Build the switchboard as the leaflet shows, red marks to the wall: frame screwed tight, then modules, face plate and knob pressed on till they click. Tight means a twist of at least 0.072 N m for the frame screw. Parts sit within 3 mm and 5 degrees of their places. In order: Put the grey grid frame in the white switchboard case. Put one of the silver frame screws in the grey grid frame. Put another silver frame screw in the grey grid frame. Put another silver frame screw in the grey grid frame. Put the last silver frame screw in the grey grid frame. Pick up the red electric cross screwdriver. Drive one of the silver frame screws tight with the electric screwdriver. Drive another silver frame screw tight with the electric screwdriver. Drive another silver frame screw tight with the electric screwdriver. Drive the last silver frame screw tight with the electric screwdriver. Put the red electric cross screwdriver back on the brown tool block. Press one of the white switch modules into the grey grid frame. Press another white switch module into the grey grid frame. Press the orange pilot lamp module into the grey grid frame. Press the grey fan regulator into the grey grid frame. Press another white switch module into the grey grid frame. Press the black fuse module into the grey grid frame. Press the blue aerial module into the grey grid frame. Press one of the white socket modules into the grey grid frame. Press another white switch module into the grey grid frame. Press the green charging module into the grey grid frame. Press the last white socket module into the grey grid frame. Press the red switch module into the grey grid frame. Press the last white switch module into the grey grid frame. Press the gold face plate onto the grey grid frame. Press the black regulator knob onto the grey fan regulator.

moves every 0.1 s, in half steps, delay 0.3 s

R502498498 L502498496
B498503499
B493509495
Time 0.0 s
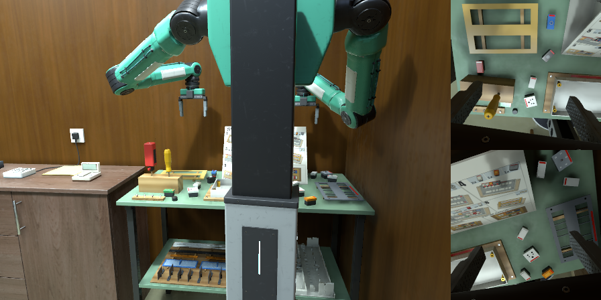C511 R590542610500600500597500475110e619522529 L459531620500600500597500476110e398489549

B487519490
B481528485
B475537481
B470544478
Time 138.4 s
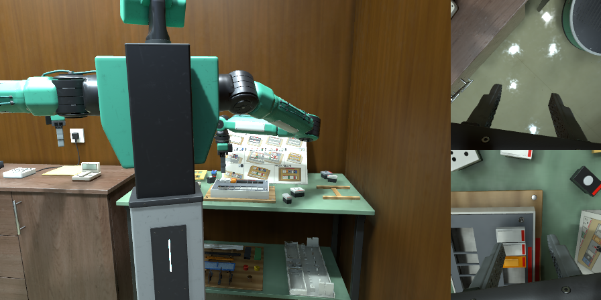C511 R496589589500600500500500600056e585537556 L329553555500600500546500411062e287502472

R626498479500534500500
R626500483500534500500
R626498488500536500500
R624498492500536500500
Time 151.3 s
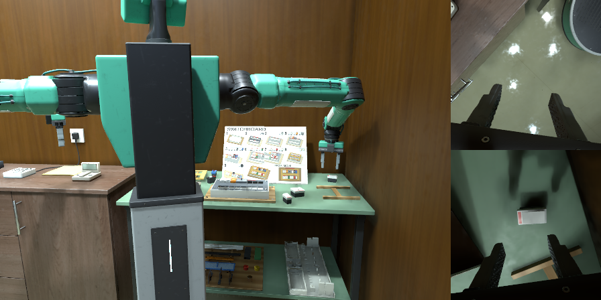C511 R627597611499600500590501456056e606509527 L330553555499600500546500411062e287502472

hold
hold
hold
hold
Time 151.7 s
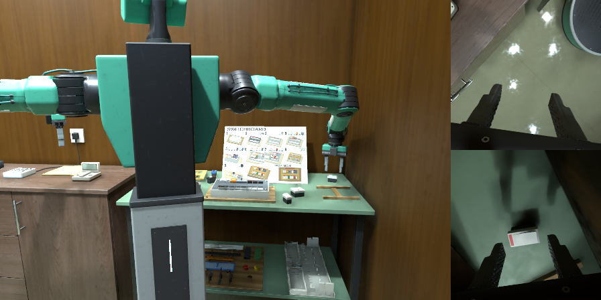C511 R630601612499600500588501453056e605512529 L330553555500600500546500411062e287502472

hold
R496496498
hold
R496496498
hold
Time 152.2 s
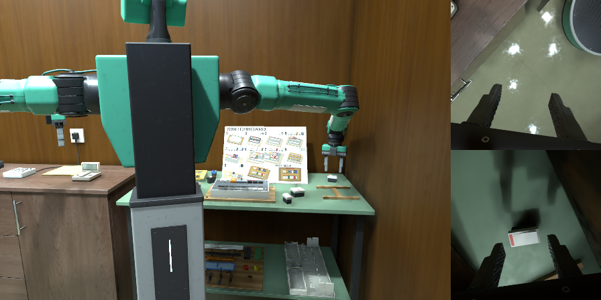C511 R629601612500600500588500453056e605512529 L330553555499600500546500411062e287502472

hold
R498514499
R496532498
R496538498
R499528497
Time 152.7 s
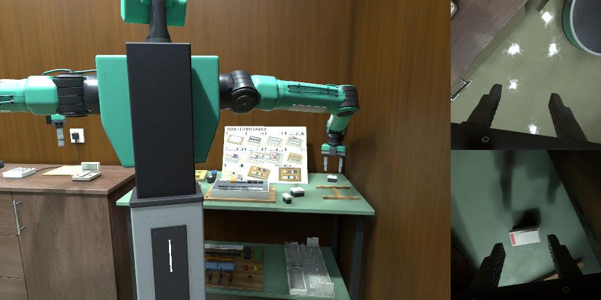C511 R629601612500600500588500453056e605513529 L330553555500600500546500411062e287502472

R499516497
hold
hold
hold
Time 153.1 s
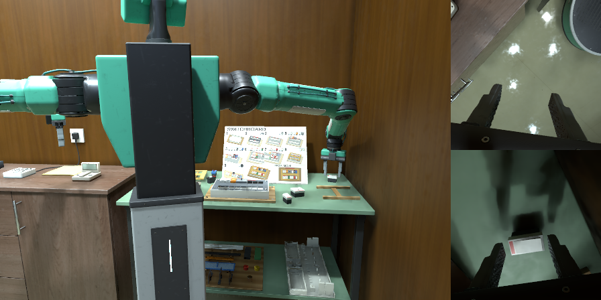C511 R629608612499600500588501453056e604516531 L330553555500600500546500411062e287502472

R499496497500502500472
hold
hold
hold
R500486500
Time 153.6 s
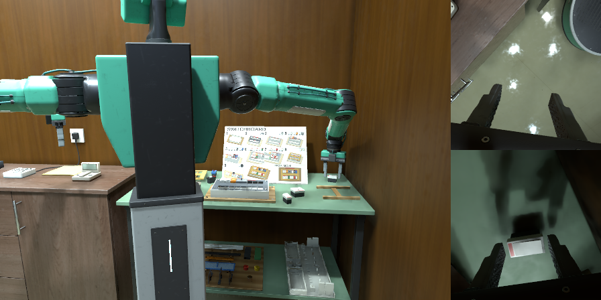C511 R629609612500600500588500452044e604516531 L330553555500600500546500411062e287502472

R501464498
R499434497501500498500
R497404496
R488392483500504500500
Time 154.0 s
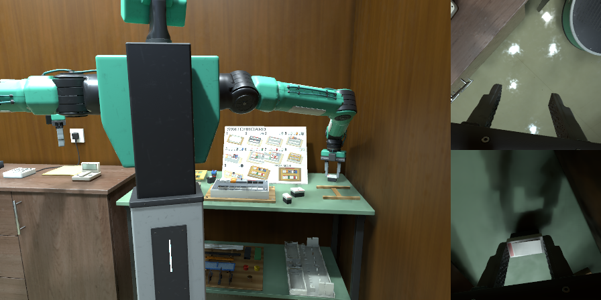C511 R629606612500600500588500452044e604514530 L330553555499600500546500411062e287502472

R471396459498512499500
R448424433498522499500
R430460410499528502500e509414427
R419486401501532503500e501414429
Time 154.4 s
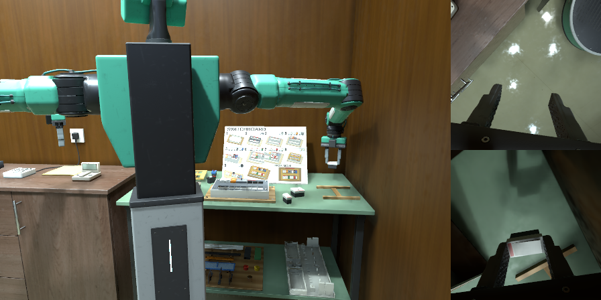C511 R625584607501600500585499447044e607502522 L330553555499600500546500411062e287502472

R413496400499536502500e495422437
R408498402499538502500
R402500408499538502500
R397500419499538502500
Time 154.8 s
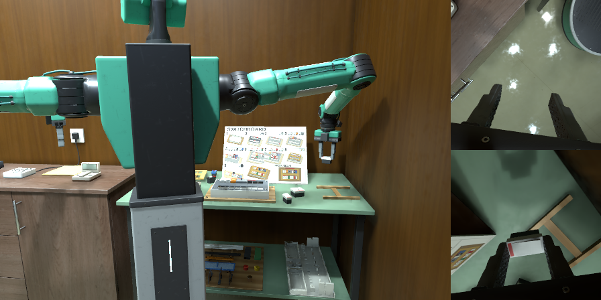C511 R611580591501600500573499431044e608483507 L330553555499600500546500411062e287502472

R390500429499540502500
R384500441499542502500
R377500456499542502500
R375500475499540502500e507524521
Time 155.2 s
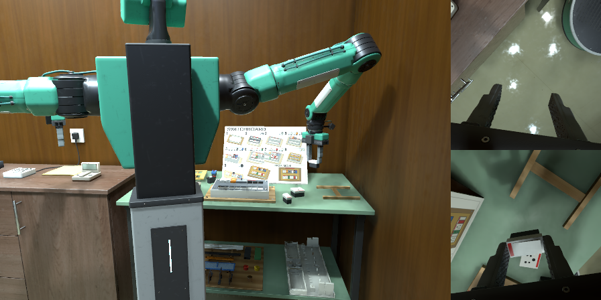C511 R589581574501600500551499414044e605472500 L330553555500600500546500411062e287502472

R373500496499538502500e515554538
R373500514500536500500
R374500525500536500500
R377500534502534501500
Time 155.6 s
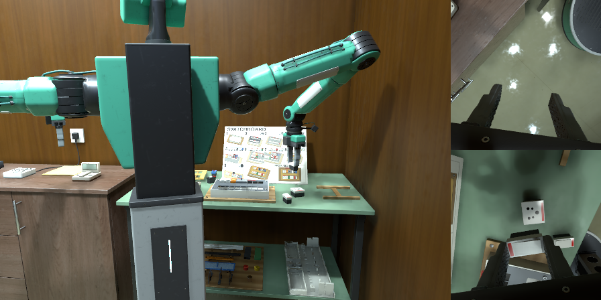C511 R560581569500600499521499402044e606475504 L329553555500600500546500411062e287502472

R378502536502534501500
R389518531500530500500
R410544525500526500500
R441558516500518500500
